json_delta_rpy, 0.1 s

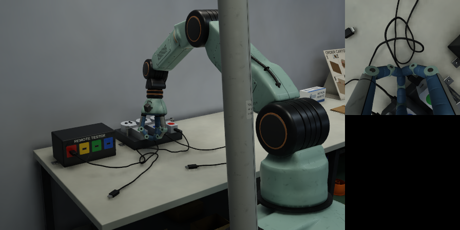R 546 -3 49, -21 17 -96, 96 22 -17, 0, tips 0 -7 132, 7 1 133, -7 1 133. Base. Camera -528 681 525, 78 -56 -29, -58 -82 1

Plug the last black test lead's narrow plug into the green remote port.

{"arm": {"position": {"x": 1.7, "y": 0.2, "z": -0.6}, "grip": 0.22}}
